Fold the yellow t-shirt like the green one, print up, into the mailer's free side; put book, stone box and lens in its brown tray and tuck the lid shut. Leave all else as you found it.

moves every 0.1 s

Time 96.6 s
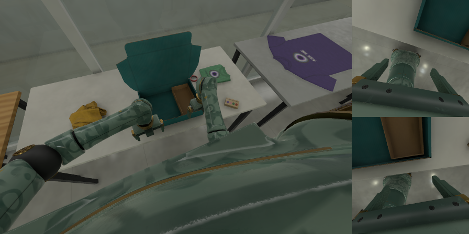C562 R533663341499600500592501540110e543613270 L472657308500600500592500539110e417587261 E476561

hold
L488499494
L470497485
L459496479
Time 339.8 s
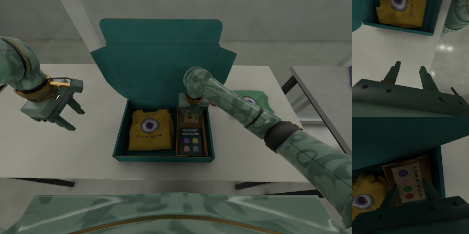C558 R518628331500599510600500498059e577590286 L422596303500600500489500401050e368547255 E500557

R500510501500500500500
R500511500
R500511499
R500511499
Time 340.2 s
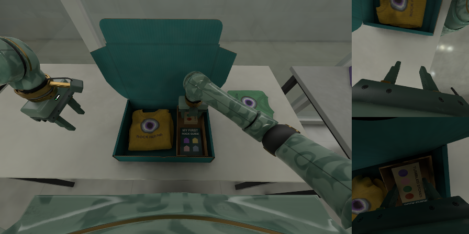C558 R518634332500599510600500498059e576592284 L422596303500600500489500401050e368547255 E500557

R500510500
R500506500
R500502499
hold
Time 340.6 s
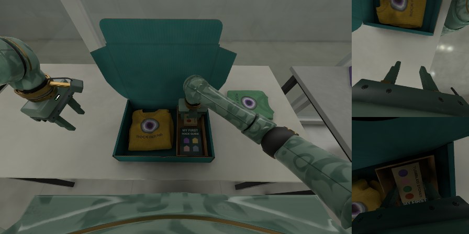C558 R518637332500599510600500498059e576593283 L422596303500600500489500401050e368547255 E500557

hold
hold
R500500500
R500502500
R500504500
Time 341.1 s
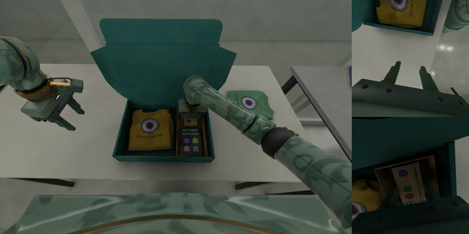C558 R518638332500599510600500498059e576593283 L422596303500600500489500401050e368547255 E500557

R500504500
R500503499
R500503499
R500503500
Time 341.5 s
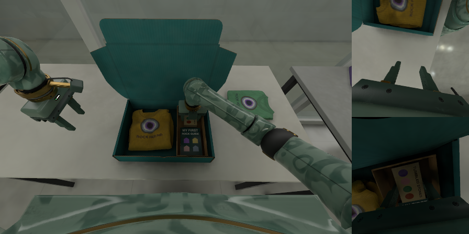C558 R518640332500599510600500498059e575594282 L422596303500600500489500401050e368547255 E500557

R500503500
R500504499
R500504499
R500499499
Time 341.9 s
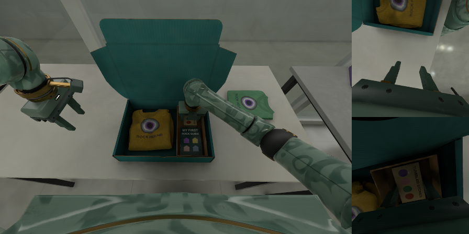C558 R518641332500599511600500498059e575594282 L422596303500600500489500401050e368547256 E500557

hold
hold
hold
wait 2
R500500500500500500512
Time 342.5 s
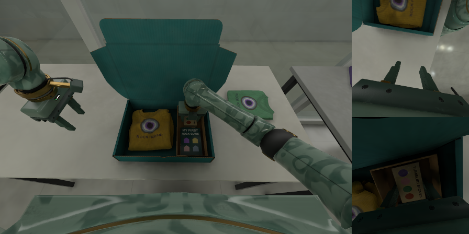C558 R518641332500599510600500498059e575594282 L422596303500600500489500401050e368547255 E500557

hold
hold
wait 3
R500498499
R501491499
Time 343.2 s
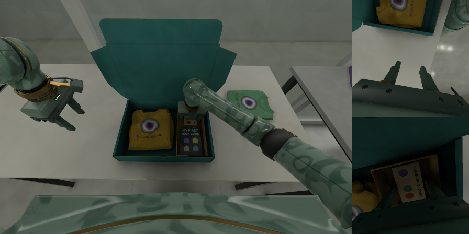C558 R518640332500599510600500498071e575594282 L422596303500600500489500401050e368547255 E500557

R501482499
R500478499500500499500
R500478499
R501480496
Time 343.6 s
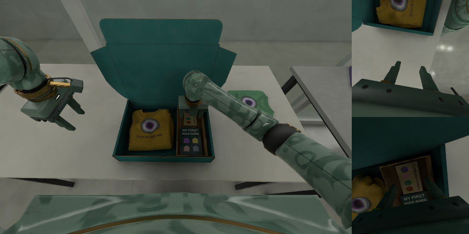C558 R518631331501599510600500498071e576591285 L422596303500600500489500401050e368547255 E500557

R502482492
R502484491
R501483491
R502483491
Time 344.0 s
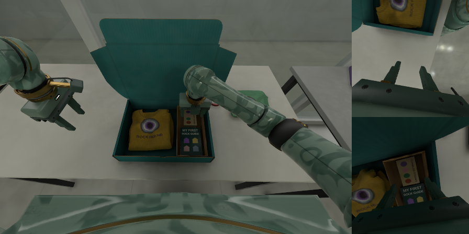C558 R518624328501599511600500498071e579588287 L422596303500600500489500401050e368547255 E500557

R502484492
R501490494
hold
R500499500
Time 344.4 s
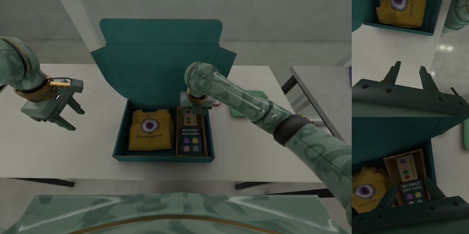C558 R519620325501599510600499498071e581585289 L422596303500600500489500401050e368547255 E500557

R500499500
R501499499500499500497
R508499497499493500497
R516499495499487500500e513504492
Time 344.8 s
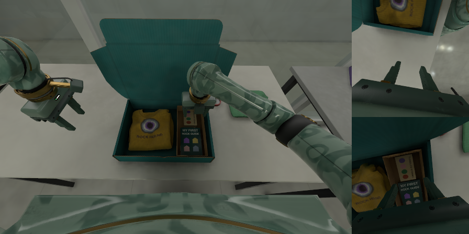C558 R522619325500600510600499506068e583585288 L422596303500600500489500401050e368547255 E500557

R519498494499485500500e516505490
R520498494499484500500
R520498494499484499500
R519498494499484499496
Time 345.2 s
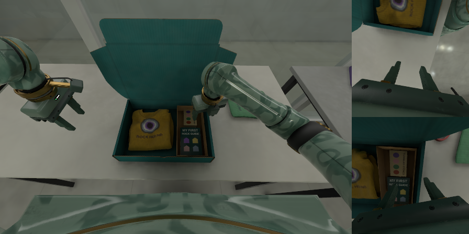C558 R530619322498600508595499530064e590586284 L422596303500600500489500401050e368547255 E500557

R519498494499484499500
R520498494499484500500
R520498494498484500500e514502488
R520498494499484499497
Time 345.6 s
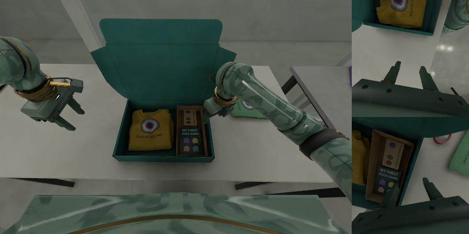C558 R539618320496600506585500553061e597586279 L422596303500600500489500401050e368547255 E500557

R520498494499484499500
R520499494499484499500
R520499494499484499500
R520498494499484499497
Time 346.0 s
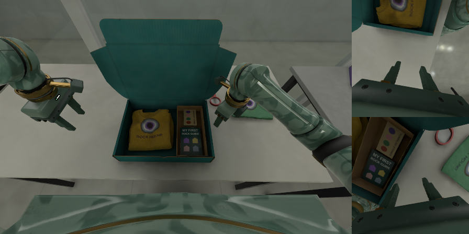C558 R548617317496600504569500572058e604586274 L422596303500600500489500401050e368547255 E500557

R520499497499484499500
R521501500499483499500
R521502502499483499500
R521503503499483499497
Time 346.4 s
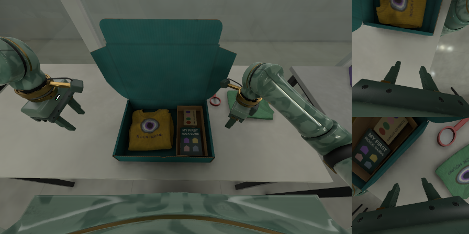C558 R556618317496600502551500586058e609586270 L422596303500600500489500401050e368547255 E500557

R521502503500482499500
R521502502500482499500
R521502502500482498500
R521502502500482498500e509496493
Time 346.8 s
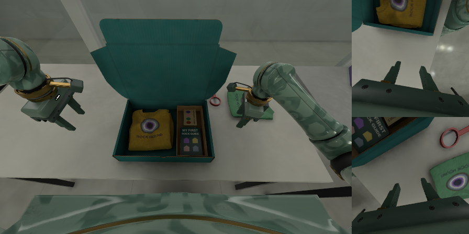C558 R566619319498600501522500598055e612586265 L422596303500600500489500401050e368547256 E500557

R521502502500483499500
R521502502500483499496
R522502503500482498500
R521502503499482498500e508495495
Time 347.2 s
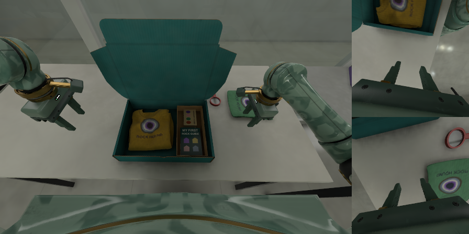C558 R576620320499600500495500600051e615585262 L422596303500600500489500401050e368547256 E500557

R521502503499482499500e508494495
R521502503500482499500e505499493
R519502504500483499500e500504495
R517503507500484500497
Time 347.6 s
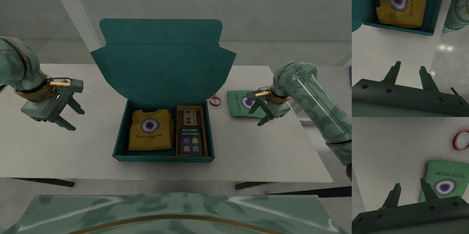C558 R584621321500600500472501596051e617585260 L422596303500600500489500401050e368547256 E500557

R516503509500484500500
R516503509500483499500
R517503509500483499500
R516504509500484500500
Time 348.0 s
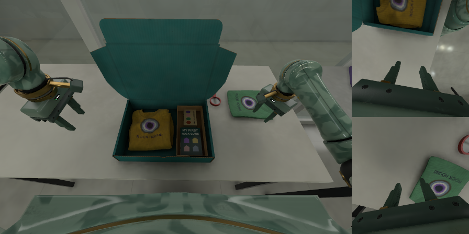C558 R591623325501600499448501586048e615586260 L422596303500600500489500401050e368547256 E500557

R516504509500484500500
R517503509501483500500
R516502509501483500497
R516503508500484500500
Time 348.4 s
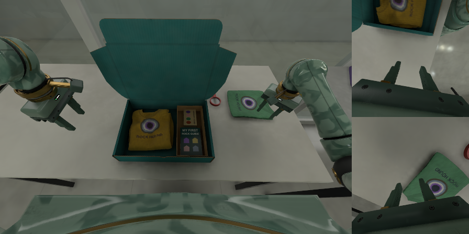C558 R599625330500600500426500567045e613588261 L422596303500600500489500401050e368547256 E500557

R516503509500484499500
R515503508500484499500
R510501505500490500500
hold
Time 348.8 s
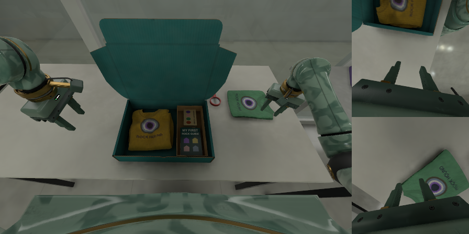C558 R604626333500600499415500553045e611589263 L422596303500600500489500401050e368547255 E500557

hold
hold
R500500500 B500499503
B499494512
B499486525
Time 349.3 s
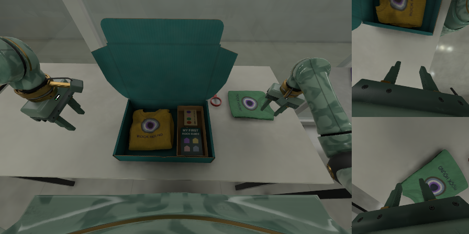C558 R605626333500600500415500553045e611589263 L422596303500600500489500401050e368547255 E500557

B499478539
B498472551
B498468561
B498465567
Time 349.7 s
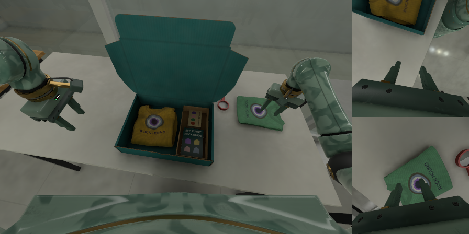C558 R604626333500600500415500553045e611589263 L422596303500600500489500401050e368547256 E500557

B498462571
B498461572
B499463570
B499466564
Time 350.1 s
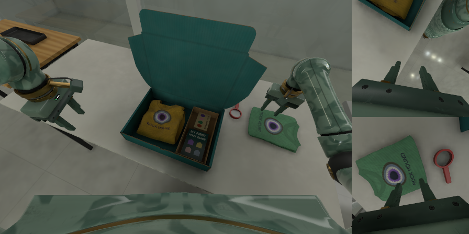C558 R604626333500600500415500553045e611589266 L422596303500600500489500401050e368547252 E500557

B498470556
B498475546
B499482534
B499489521
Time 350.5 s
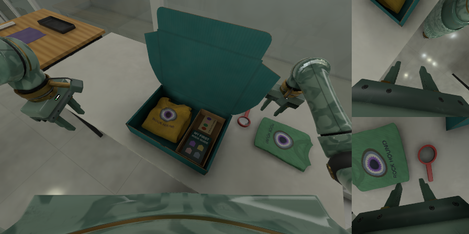C558 R604626333500600500415500553045e610589264 L422596303500600500489500401050e367547256 E500557

hold
hold
hold
hold
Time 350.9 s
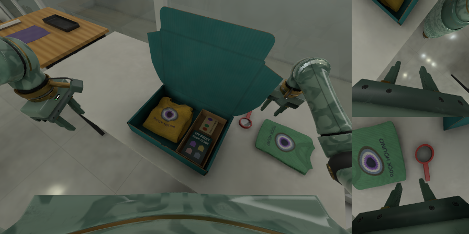C558 R604626333500600500415500553045e611589263 L422596303500600500489500401050e368547256 E500557

hold
hold
R492504503500500500497
R485509506
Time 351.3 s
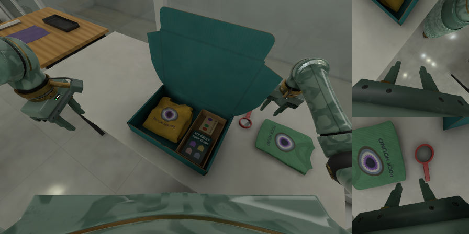C558 R603627334500600500415500553042e610589264 L422596303500600500489500401050e368547256 E500557

R483510507
R483510507
R482510507
R483510507501500500497
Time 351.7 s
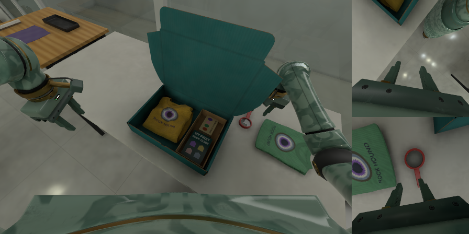C558 R596631336500600499415501553042e604592267 L422596303500600500489500401050e368547256 E500557

R488511504
R492514501
R494514499
R494513499
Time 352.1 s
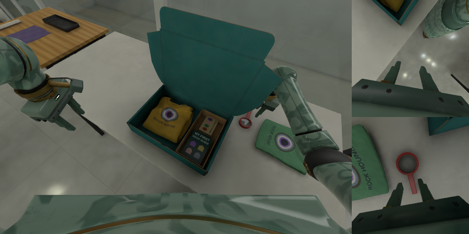C558 R591637338500600500415500553039e601594267 L422596303500600500489500401050e368547256 E500557

R497508500
hold
hold
R500499499
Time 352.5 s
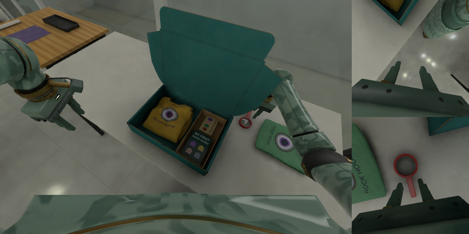C558 R590639338500600500415500553039e600595267 L422596303500600500489500401050e368547255 E500557

hold
R500501499
R500503500e496503499
R500504500
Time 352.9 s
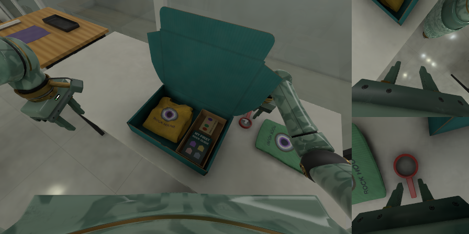C558 R590640338500600500415500553039e600595267 L422596303500600500489500401050e368547256 E500557

R500504499
R500504499
R500504500
R500504500
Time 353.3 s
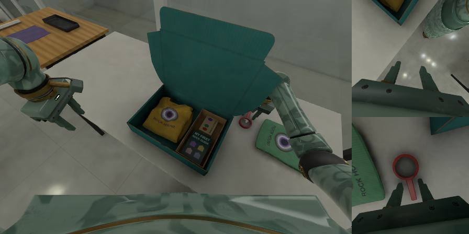C558 R590642338500600500415500553039e599596266 L422596303500600500489500401050e368547256 E500557

R500504499
R500504499
R500504500
R500500500
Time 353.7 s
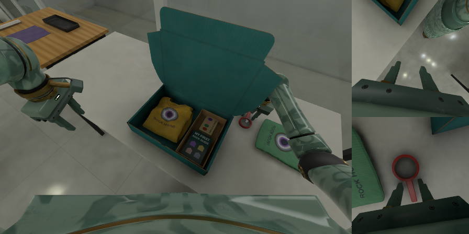C558 R590644338500600500415500553039e599596266 L422596303500600500489500401050e368547256 E500557

hold
hold
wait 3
R501499500
R501499500500500500495
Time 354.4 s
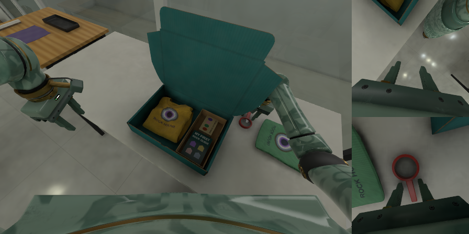C558 R590643338500600500415500553039e599596266 L422596303500600500489500401050e368547255 E500557

R501499500
R500499500500500500495
R500499500
R500499500500500500495
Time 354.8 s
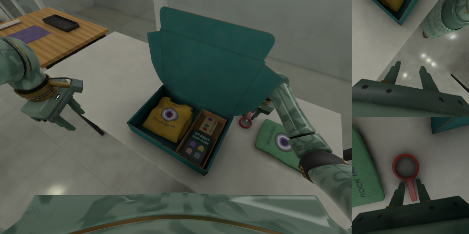C558 R590643338500600500415500553026e599596266 L422596303500600500489500401050e368547255 E500557

hold
R500500500500500500495
hold
R500500499500500500495
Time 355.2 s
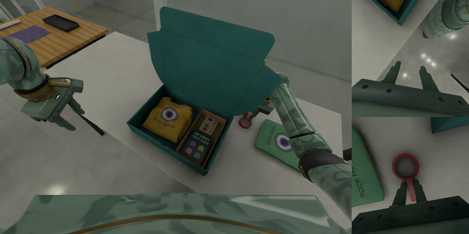C558 R590643338500600500415500553016e599596266 L422596303500600500489500401050e368547255 E500557

R500499499
R500499500500500500495
hold
hold
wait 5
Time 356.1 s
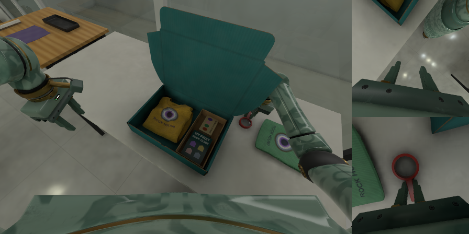C558 R590643338500600500415500553015e599596266 L422596303500600500489500401050e368547255 E500557

hold
hold
R500496499
R500492499
R500490499
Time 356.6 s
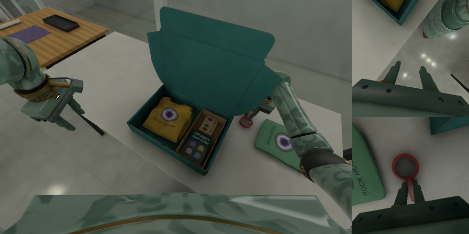C558 R590641338500600500415500553015e599596266 L422596303500600500489500401050e368547255 E500557

R500490500
R500490500
R502490499
R509487496
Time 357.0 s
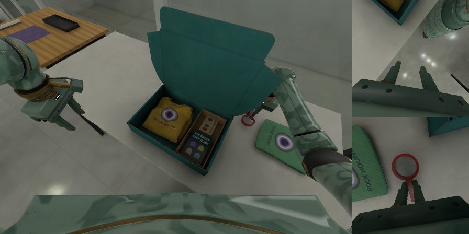C558 R591637338500600500415500553015e601594267 L422596303500600500489500401050e368547255 E500557

R516484493
R519483492
R520483493
R520483493
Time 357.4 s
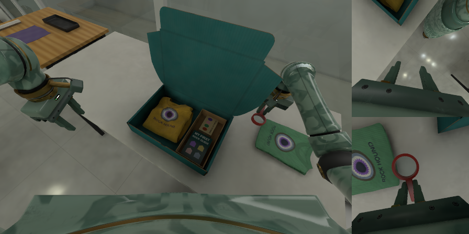C558 R600629334500600500415500553015e607591264 L422596303500600500489500401050e368547255 E500557

R520483492
R520483492e513492494
R519485493
R511491496
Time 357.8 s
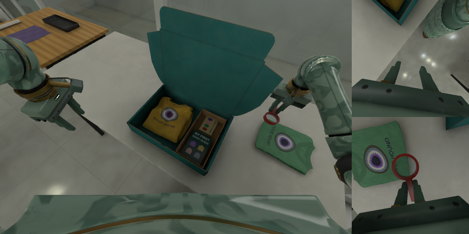C558 R608622331500600500415500553015e613587262 L422596303500600500489500401050e368547255 E500557

hold
R500499500
hold
B500501499
B500505493
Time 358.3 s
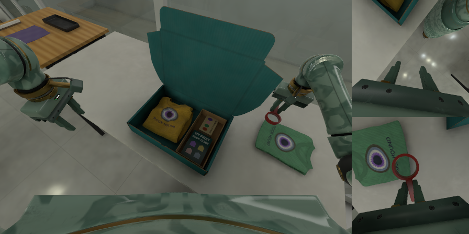C558 R608622331500600500415500553015e614586262 L422596303500600500489500401050e368547255 E500557

B501514480
B503524466
B504533454
B505540444
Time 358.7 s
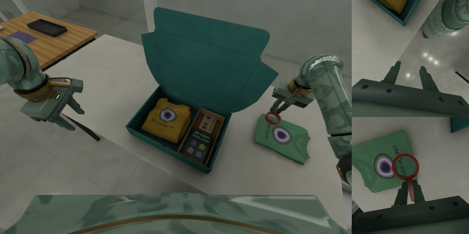C558 R608622331500600500415500553015e614586262 L422596303500600500489500401050e368547255 E500557

B506545435
B507549430
B507551428
B507550429
